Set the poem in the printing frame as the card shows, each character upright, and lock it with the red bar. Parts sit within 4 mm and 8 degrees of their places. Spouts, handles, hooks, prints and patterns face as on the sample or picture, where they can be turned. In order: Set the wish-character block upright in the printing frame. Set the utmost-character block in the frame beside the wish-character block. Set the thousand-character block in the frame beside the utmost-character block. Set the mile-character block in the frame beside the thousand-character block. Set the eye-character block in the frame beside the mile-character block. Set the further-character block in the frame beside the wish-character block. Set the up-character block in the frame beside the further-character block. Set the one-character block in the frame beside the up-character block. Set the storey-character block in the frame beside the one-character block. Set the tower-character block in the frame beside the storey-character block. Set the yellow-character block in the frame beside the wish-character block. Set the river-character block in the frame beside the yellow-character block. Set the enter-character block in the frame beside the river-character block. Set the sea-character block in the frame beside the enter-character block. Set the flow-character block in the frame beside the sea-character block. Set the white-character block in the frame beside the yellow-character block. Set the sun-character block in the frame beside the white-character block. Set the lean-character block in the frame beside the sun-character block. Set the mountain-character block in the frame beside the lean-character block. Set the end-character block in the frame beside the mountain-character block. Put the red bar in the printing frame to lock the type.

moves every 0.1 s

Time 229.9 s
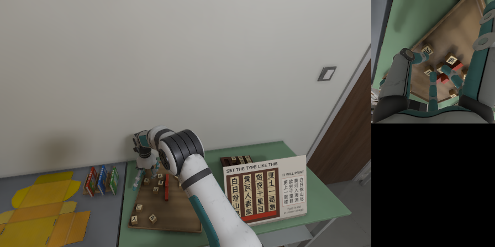C536 R448702405501600500599499485040t500472646i612464630m517523646r484522646l387463629e497587332

R485515494500501501500
R494512497
R499507499
R501503499
R501500499
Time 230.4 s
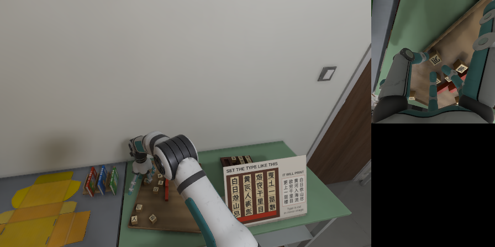C536 R443708404500600500599500484040t500472646i612464630m517523646r484522646l387463629e494591333

hold
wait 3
R503499500
hold
hold
hold
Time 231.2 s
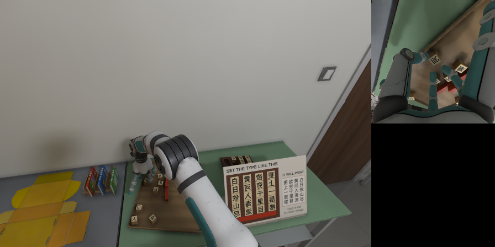C536 R444708404500600500599500484040t500472646i612464630m517523646r484522646l387463629e494591333

R502501500
R503505501
R504509501
R503510501
R502509501
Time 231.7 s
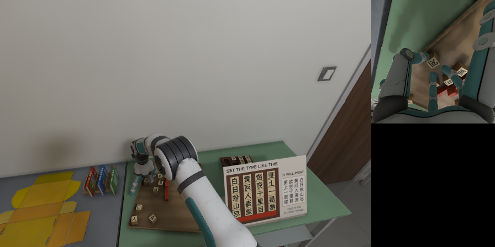C536 R444713405500600500599500484040t500472646i612464630m517523646r484522646l387463629e494593334

R502507500t500501500m499500500r501499500
R501504499t500504500m497497500r503497500
R501502499
Rt500504500m498497500r502496500
Rt500504500m498496500r502496500
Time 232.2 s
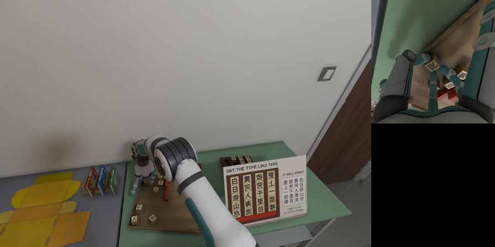C536 R445715405500600500599500484032t500476646i612464630m514520646r486520646l387463629e493595335

Rm498497500r502497500
Rt500501500i499500501m500499500r501500500l501501501
Rl502501502
Ri498501502r500500499
Rt500502499m499499499r500499499l502501502
